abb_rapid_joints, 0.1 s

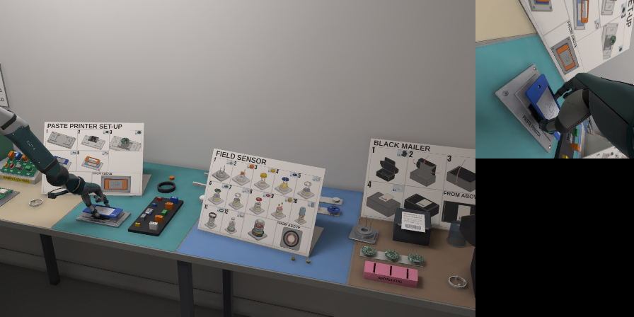R joints -63 86 67 -17 -39, 377 600 839, 45 4 -89, -6 100 1, 35, tips 15 13 124, 15 81 125, 6 45 63. Torso joints 858. Base. Camera 1438 -752 1835, -32 84 -43, 94 35 -1
MoveAbsJ [-63.0,85.9,66.5,-17.4,-39.3], vmax, fine, tool0;
g_MoveTo 35.5;
Set_thumb [14.9,12.5,124.3];
Set_index [14.9,81.2,125.3];
Set_middle [6.2,44.7,62.8];
Set_torso [857.9];
Set_base [0.0,0.0,0.0];

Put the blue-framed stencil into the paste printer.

MoveAbsJ [-63.0,86.9,65.5,-17.5,-39.3], vmax, fine, tool0;
g_MoveTo 20.1;
Set_thumb [16.3,35.8,120.3];
Set_index [17.2,57.2,121.3];
Set_middle [6.3,44.7,62.8];
